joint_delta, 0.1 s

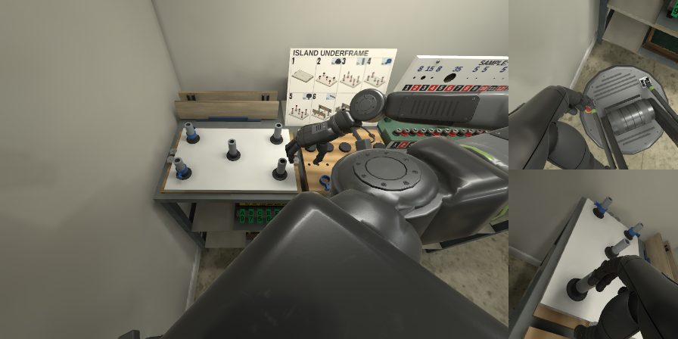R joints 73 128 -97 131 117 -38 -53, 186 -428 955, 0 1 -100, 82 58 1, 57, tips 15 11 125, 24 83 125, 6 82 125, -10 40 66, -22 39 60. L joints -34 10 -4 140 22 -102 28, 100 145 789, -61 -35 -71, -75 -2 66, 96, tips 15 12 123, 21 -106 124, 4 -106 125, -13 -107 122, -28 -104 102. Torso joints 334. Base. Head -46 54. Camera 45 -55 1416, 40 -42 -81, -72 -69 1

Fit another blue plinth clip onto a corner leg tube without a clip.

R554578447424577399318500t500500500i500500500m500500500r500500500l500500500 L501500500499500500500500 B500500500 E501499
